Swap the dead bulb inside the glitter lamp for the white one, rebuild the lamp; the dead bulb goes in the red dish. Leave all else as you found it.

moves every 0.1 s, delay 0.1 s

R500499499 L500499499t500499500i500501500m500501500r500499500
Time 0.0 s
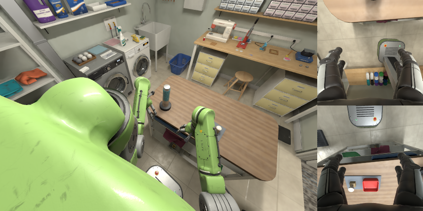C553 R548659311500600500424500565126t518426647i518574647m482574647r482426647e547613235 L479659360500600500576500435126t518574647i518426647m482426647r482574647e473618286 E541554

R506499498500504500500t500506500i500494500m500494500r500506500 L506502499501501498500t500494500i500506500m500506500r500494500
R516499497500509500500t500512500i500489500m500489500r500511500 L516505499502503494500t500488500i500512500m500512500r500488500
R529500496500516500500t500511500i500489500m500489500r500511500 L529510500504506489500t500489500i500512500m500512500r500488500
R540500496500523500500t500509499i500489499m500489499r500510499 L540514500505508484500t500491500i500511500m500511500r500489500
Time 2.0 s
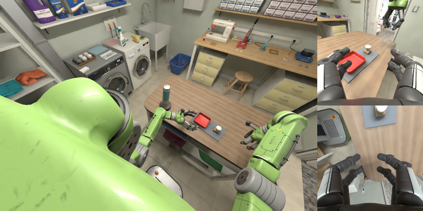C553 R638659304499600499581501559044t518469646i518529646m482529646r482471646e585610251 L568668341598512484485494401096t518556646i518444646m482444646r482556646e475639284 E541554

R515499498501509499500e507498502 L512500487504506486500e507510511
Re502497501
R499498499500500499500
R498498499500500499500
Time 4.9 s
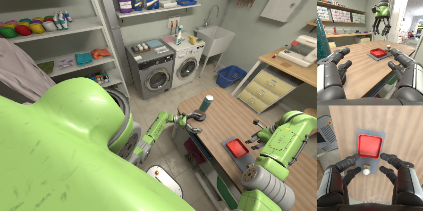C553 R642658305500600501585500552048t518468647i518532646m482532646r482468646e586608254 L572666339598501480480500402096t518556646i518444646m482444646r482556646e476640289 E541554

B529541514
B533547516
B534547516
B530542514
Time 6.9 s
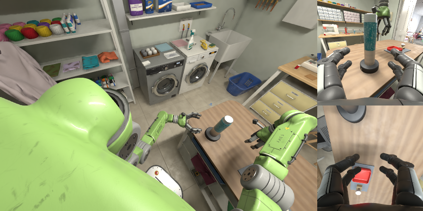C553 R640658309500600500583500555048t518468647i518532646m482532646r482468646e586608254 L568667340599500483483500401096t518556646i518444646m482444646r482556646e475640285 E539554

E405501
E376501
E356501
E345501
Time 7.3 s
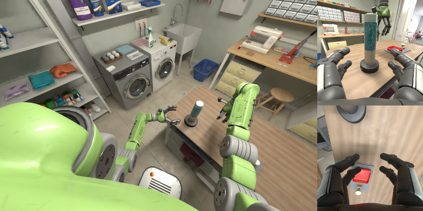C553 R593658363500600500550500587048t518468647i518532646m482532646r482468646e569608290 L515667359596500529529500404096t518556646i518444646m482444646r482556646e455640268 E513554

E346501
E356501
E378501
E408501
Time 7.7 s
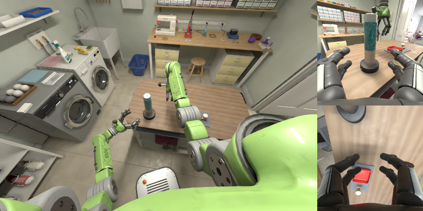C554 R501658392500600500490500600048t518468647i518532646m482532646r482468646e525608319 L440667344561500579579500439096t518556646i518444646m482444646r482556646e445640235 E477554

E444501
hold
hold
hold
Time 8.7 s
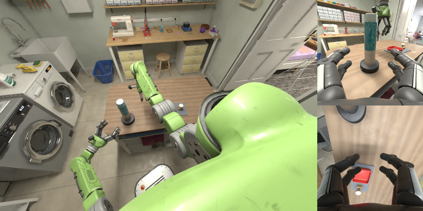C554 R471658389500600500471500596048t518468647i518532646m482532646r482468646e508608323 L422667333545500589589500455093t518555646i518446646m482446646r482554646e445640227 E466554

L519513535
L516510530
L511507519
L506503510
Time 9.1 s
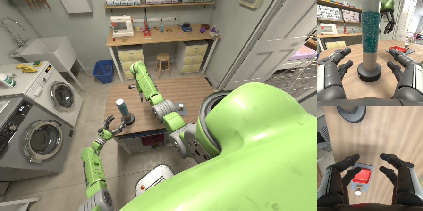C554 R471658389500600500471500596048t518468647i518532646m482532646r482468646e508608322 L428672345545500589589500455090t518553646i518447646m482447646r482553646e442640233 E466554

L504501505
hold
hold
hold
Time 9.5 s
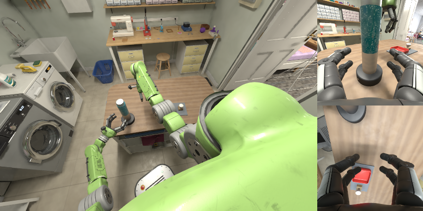C554 R471658389500600500471500596048t518468647i518532646m482532646r482468646e508608322 L429673347545500589589500455090t518553646i518447646m482447646r482553646e442639234 E466554

hold
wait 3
L501498498
hold
L500499498
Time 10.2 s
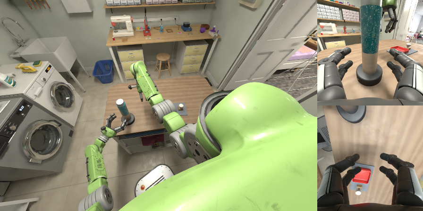C554 R471658389500600500471500596048t518468647i518532646m482532646r482468646e508608322 L430673347545500589589500455090t518553646i518447646m482447646r482553646e442639234 E466554

hold
hold
L505500507t500499500i500504500m500504500r500496500
L509501516t500493500i500506500m500506500r500494500
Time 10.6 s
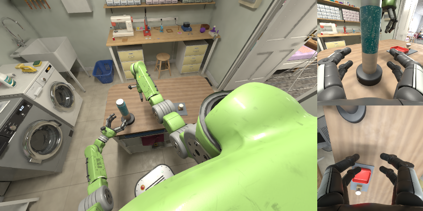C554 R471658389500600500471500596048t518468647i518532646m482532646r482468646e508608322 L430673348545500589589500455089t518553646i518448646m482448646r482552646e442639235 E466554

L512502522t500491500i500506500m500506500r500494500
L512501523t500497500i500506500m500506500r500494500
L511500520t500499500
L509499516
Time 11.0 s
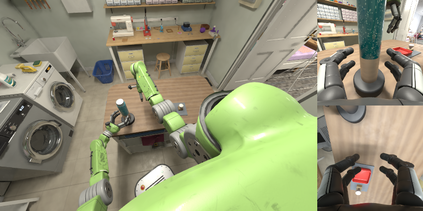C554 R471658389500600500471500596048t518468647i518532646m482532646r482468646e508608322 L435674358545500589589500455076t518547646i518455646m482455646r482545646e440638241 E466554

L506499508t500498500
Lt500499500i500504500m500504500r500496500
Lt500491500i500516499m500516499r500484499
Lt500499500i500502500m500502500r500498500
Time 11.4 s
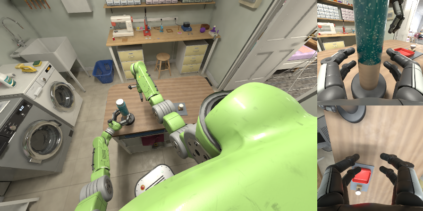C554 R471658389500600500471500596048t518468647i518532646m482532646r482468646e508608322 L436674360545500589589500455068t518544646i518460646m482460646r482540646e440638243 E466554

Lt500499500i500501500m500501500r500499500
Lt500496500i500498501m500498501r500500501
Lt500489500r500500501
Lt500488500
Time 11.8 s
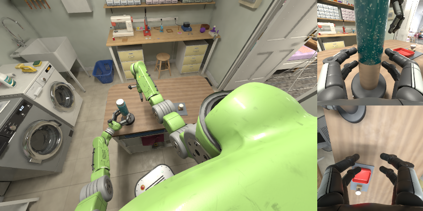C554 R471658389500600500471500596048t518468647i518532646m482532646r482468646e508608322 L436674360545500589589500455060t518538647i518461647m482461647r482537647e440638243 E466554

Lt500498500i500505500m500505500r500495500
Lt500491498i500520496m500520496r500480496
Lt500480494i500535490m500535490r500465489
Lt500471489i500542483m500543483r500458482
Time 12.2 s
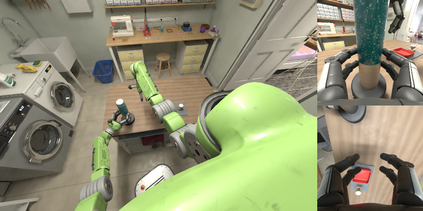C554 R471658389500600500471500596048t518468647i518532646m482532646r482468646e508608322 L436674360545500589589500455052t518534646i518466646m482465646r482533646e440638243 E466554

Li500540485m500541484
Lt500472490r500459483
Li500540484r500460484
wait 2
L500490499
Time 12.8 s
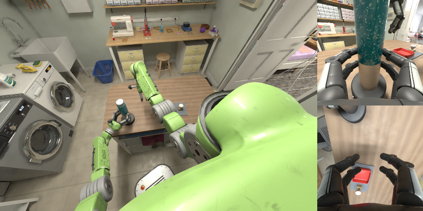C554 R471658389500600500471500596048t518468647i518532646m482532646r482468646e508608322 L436674360545500589589500455051t518532646i518466646m482465646r482532646e440638243 E466554

L500480499
L500470499
R500499497 L501466498
R494500492500498500500 L500461498
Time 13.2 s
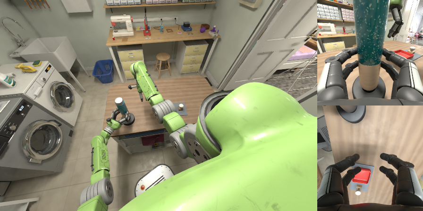C554 R471658389500600500471500596048t518468647i518532646m482532646r482468646e508608322 L436666360545501589589500455051t518532646i518466646m482465646r482532646e442637239 E466554

R486501486500495500500 L497460498
R476503479500492500500 L484471490501497500500
R469505474500490500500 L469484481501494500500
R464506470501488500500 L459493475500492500500
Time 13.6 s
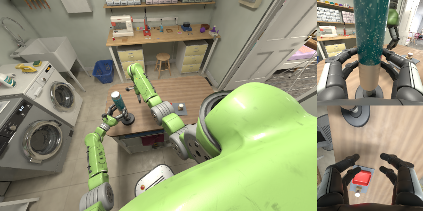C554 R463660383500600500463500593048t518468647i518532646m482532646r482468646e504610318 L432653357542501591591500458051t518532646i518466646m482465646r482532646e443637234 E466554

R463506468501488500500 L455496474501492500500
R463506467500488500500 L455498473501491500500
R464507469499488501500 L456500474501491499500
R466507471500488501500 L457499475500491500500
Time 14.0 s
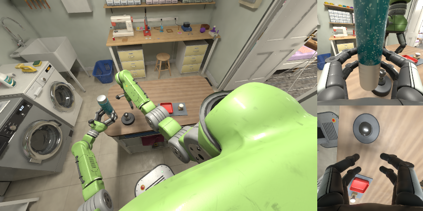C554 R448663370501600500448500585048t518468647i518532646m482532646r482468646e498612313 L413652347531501595595500469051t518532646i518466646m482465646r482532646e443638229 E466554

R470507474500490500500 L459499476500492500500
R481508482500493500500 L467499480501493500500
R492510491 L477499486501495500500
R499509496 L488499493500497500500
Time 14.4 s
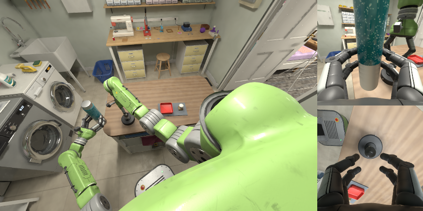C554 R437666362501600500437500578048t518468647i518532646m482532646r482468646e494613310 L397653338521500598598500479051t518532646i518466646m482465646r482532646e442638227 E466554

R500504499500500501500
hold
R502499499
hold
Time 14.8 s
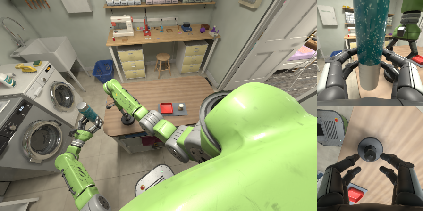C554 R436668361500600500437500578048t518468647i518532646m482532646r482468646e494613310 L395653337519500598598500481051t518532646i518466646m482465646r482532646e442638227 E466554

hold
hold
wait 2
R503499499
L502498499
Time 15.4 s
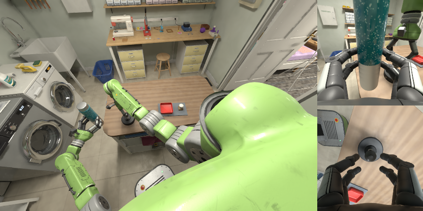C554 R437668361500600500437500578048t518468647i518532646m482532646r482468646e494613309 L395653337519500598598500481051t518532646i518466646m482465646r482532646e442638227 E466554

hold
hold
hold
R501507499t500505500i500495500m500495500r500505500
R500514500
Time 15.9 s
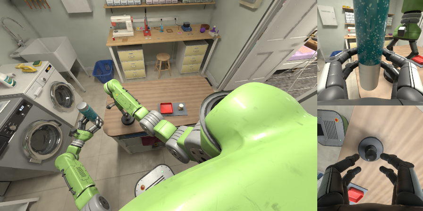C554 R437669361500600500437500578047t518468647i518532646m482532646r482468646e494614310 L395653337519500598598500481051t518532646i518466646m482465646r482532646e442638227 E466554

R500519500t500501500i500499500m500499500r500501500
R500518500t500508498i500489498m500489498r500511498
R501517499t500501500i500499500m500499500r500501500
R502514499t500508499i500490498m500490498r500510498
